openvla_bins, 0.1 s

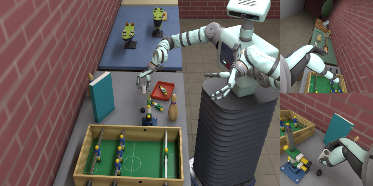R 22 -27 1674, 3 97 23, -100 3 1, 18, tips 12 23 104, 20 54 105, 5 55 106. L 260 -28 1102, -95 23 19, -7 -80 59, 81, tips 13 10 103, 18 -89 104, 3 -89 105. Base. Camera 1185, -3 -80 -60

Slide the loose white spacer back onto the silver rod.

131 124 111 127 131 129 10 128 129 128 128 127 127 128 126 128 128 128 128 128 128 128 255 128 128 128 128 128 128 128 128 128 128 128 128
